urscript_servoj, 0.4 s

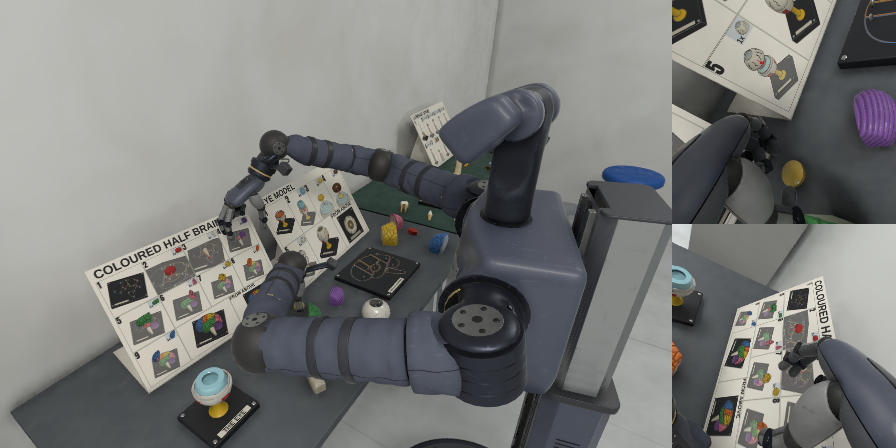R joints 93 33 -72 79 91 -72 -4, 631 -101 262, 0 0 -100, 65 76 0, 69, tips 15 5 124, 24 88 125, 6 89 125, -10 40 66, -21 40 59. L joints 79 6 -97 81 -117 46 -152, 530 -144 19, 0 0 -100, -56 83 0, 23, tips 16 -20 107, 17 -73 107, 6 -44 75, -10 -40 66, -22 -39 60. Torso joints 618. Base. Camera 105 637 730, 32 -83 -47, -94 -34 -4
servoj([1.6153, 0.5738, -1.2643, 1.3771, 1.5833, -1.2561, -0.0636]) # right
rq_move(72) # right
set_thumb([0.015, 0.005, 0.124]) # right
set_index([0.024, 0.088, 0.125]) # right
set_middle([0.006, 0.089, 0.125]) # right
set_ring([-0.010, 0.040, 0.066]) # right
set_little([-0.021, 0.040, 0.059]) # right
servoj([1.3741, 0.1132, -1.6970, 1.4178, -2.0365, 0.8017, -2.6509]) # left
rq_move(193) # left
set_thumb([0.016, -0.020, 0.107]) # left
set_index([0.017, -0.073, 0.107]) # left
set_middle([0.006, -0.044, 0.075]) # left
set_ring([-0.010, -0.040, 0.066]) # left
set_little([-0.022, -0.039, 0.060]) # left
set_torso([0.618])
set_base([0.000, 0.000, 0.0000])

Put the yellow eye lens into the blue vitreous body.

rq_move(73) # right
set_thumb([0.015, 0.004, 0.124]) # right
set_middle([0.006, 0.090, 0.125]) # right
set_ring([-0.010, 0.040, 0.065]) # right
servoj([1.3440, 0.1059, -1.7144, 1.3956, -2.0640, 0.7739, -2.6477]) # left
rq_move(216) # left
set_thumb([0.017, -0.025, 0.107]) # left
set_index([0.018, -0.065, 0.108]) # left
set_ring([-0.010, -0.040, 0.067]) # left
set_little([-0.021, -0.039, 0.060]) # left
set_base([0.000, 0.000, 0.0001])
